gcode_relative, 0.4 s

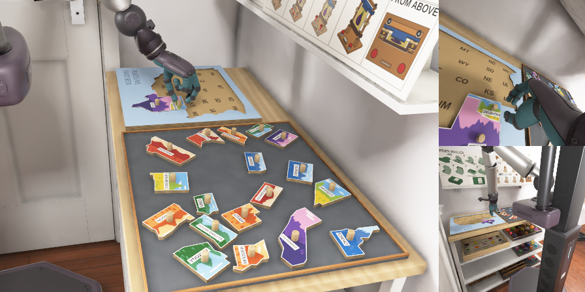R 516 124 54, 6 -1 -100, 92 -40 6, 20, tips 15 30 124, 24 65 125, 7 65 125, -10 41 64, -22 39 58. Base. Camera 165 -879 511, 37 79 -49, 92 -39 6

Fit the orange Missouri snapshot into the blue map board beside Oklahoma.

G91 G1 X-10.5 Y-86.9 Z0.2 A0.0 B0.0 C0.0 S20.5
M100 (ring) 0.0 -1.0 0.9
M100 (little) 0.8 -0.1 1.5
